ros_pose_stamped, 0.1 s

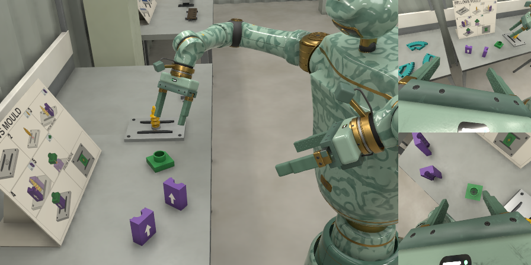R 534 -252 1023, 40 31 -86, 60 -80 -1, 81. L 402 268 1192, 71 -50 -50, -65 -74 -20, 110. Base. Camera 725 882 1664, -20 -83 -52, -96 26 -5
right_pose: {position: {x: 0.5336, y: -0.2518, z: 1.0228}, orientation: {x: -0.916, y: -0.302, z: -0.248, w: 0.086}}
right_gripper: {position: 0.0809}
left_pose: {position: {x: 0.4024, y: 0.2680, z: 1.1916}, orientation: {x: 0.791, y: -0.351, z: 0.492, w: 0.095}}
left_gripper: {position: 0.1100}
base: {forward: 0.0000, left: 0.0000, turn_left: 0.000}

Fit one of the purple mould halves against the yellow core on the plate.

right_pose: {position: {x: 0.5338, y: -0.2522, z: 1.0226}, orientation: {x: -0.916, y: -0.302, z: -0.248, w: 0.086}}
left_pose: {position: {x: 0.4025, y: 0.2673, z: 1.1917}, orientation: {x: 0.791, y: -0.351, z: 0.492, w: 0.095}}
base: {forward: 0.0059, left: 0.0482, turn_left: -0.002}
